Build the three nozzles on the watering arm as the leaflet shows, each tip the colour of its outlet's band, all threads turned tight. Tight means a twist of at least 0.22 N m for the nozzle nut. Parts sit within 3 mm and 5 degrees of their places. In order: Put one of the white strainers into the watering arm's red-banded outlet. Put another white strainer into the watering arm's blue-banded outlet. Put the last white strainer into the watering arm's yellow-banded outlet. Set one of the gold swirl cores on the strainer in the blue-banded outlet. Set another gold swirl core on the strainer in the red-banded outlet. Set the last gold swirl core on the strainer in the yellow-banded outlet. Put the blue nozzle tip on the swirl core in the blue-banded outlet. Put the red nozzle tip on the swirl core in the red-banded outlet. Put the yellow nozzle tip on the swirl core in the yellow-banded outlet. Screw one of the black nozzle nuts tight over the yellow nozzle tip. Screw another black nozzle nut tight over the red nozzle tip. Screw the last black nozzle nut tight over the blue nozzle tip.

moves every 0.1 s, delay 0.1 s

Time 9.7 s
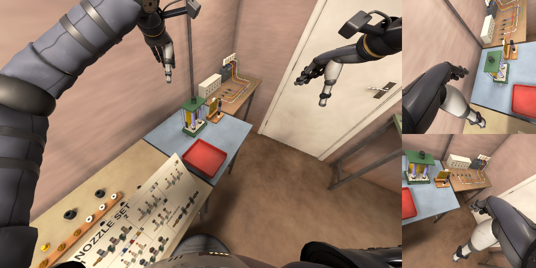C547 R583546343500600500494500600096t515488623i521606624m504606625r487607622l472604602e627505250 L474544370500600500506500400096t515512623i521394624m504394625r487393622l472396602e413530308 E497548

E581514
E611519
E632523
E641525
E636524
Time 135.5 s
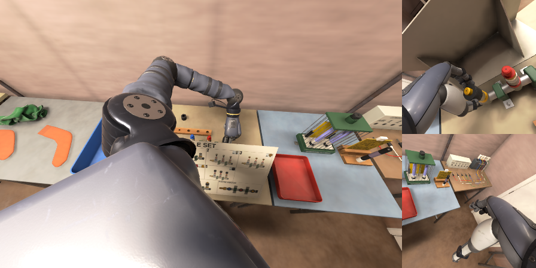C558 R638543221500600500583500556096t515488623i521606624m504606625r487607622l472604602e581502135 L533648340501600500522500598029t515475624i524432626m506432625r490459557l479460552e474567363 E557558

L500500500501553501500e539501497
L500500500501553500500e537495497
L500500500501553500500i498509497r500498499l500499499
L500500500501553500500
L500500501501553500500e521494497
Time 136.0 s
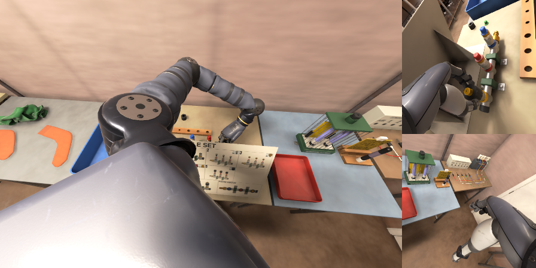C558 R638543221500600500583500556096t515488623i521606624m504606625r487607622l472604602e581502135 L533648340500600499589500545029t516475624i524432626m506432625r490458556l478458551e489567362 E557558

L500500501501553500500
L500500500501548500500
L500500500501528500500
L500500501500509500500
hold
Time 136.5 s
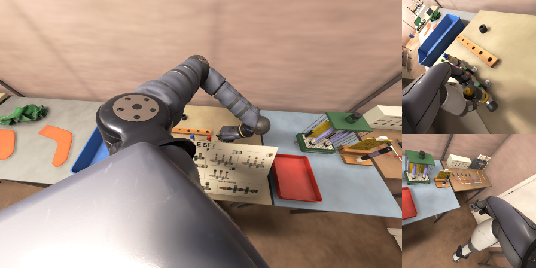C557 R638543221500600500583500556096t515488623i521606624m504606625r487607622l472604602e581502136 L533648340500600500594500465029t515475624i523431625m506432625r490457556l478458551e496564361 E557558

L500500501500500500500
Lt501487497i500506499m500506498
L500499500t500496500i500502500m500502500
Lt500501500i500499500m500499500
L500500501500499500500t500502500i499498500m500498500
